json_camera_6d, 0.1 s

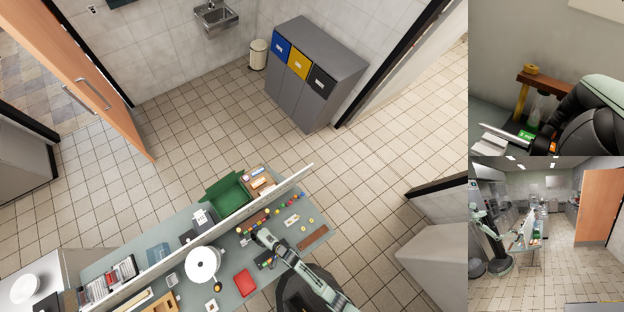R 129 509 1181, -40 33 86, -48 -87 11, 21, tips 20 28 149, 20 83 150, 8 53 79, -14 49 71. Base. Camera 1353, -4 -42 -91
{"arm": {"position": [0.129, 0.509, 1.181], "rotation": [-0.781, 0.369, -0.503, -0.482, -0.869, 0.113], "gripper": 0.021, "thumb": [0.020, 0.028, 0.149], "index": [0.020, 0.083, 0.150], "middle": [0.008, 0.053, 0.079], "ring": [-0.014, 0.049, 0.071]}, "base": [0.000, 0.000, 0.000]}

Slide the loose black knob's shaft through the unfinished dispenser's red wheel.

{"arm": {"position": [0.162, 0.487, 1.153], "rotation": [-0.781, 0.353, -0.515, -0.470, -0.876, 0.111], "gripper": 0.006, "thumb": [0.020, 0.039, 0.147], "index": [0.022, 0.071, 0.148], "middle": [0.008, 0.053, 0.078], "ring": [-0.014, 0.050, 0.069]}, "base": [0.000, 0.000, 0.000]}
